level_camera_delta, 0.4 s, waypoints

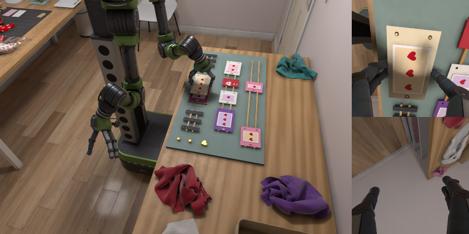R -322 825 565, -3 65 -76, 83 -41 -39, 126, tips 0 -75 146, 12 74 147, -12 74 147. L 104 921 1073, -1 100 -1, 97 1 -24, 85, tips 0 50 145, 12 -52 146, -12 -52 147. Base. Camera 985, -3 74 67, 100 4 0

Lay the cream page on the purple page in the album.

R500500500 L500513499500500500485t500490500i500509500m500509501
